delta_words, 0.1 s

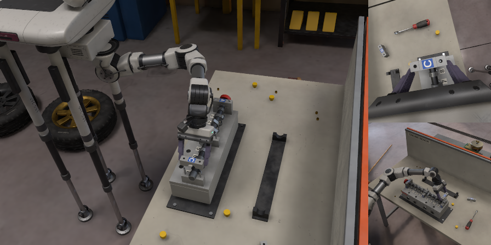R -73 957 848, -17 89 -43, -94 -1 34, 79. Base. Camera 1997, -7 68 73, 99 11 0

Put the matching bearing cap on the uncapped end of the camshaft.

R left 1 down 10 near 1 tipaway 0 close 12 B500500500
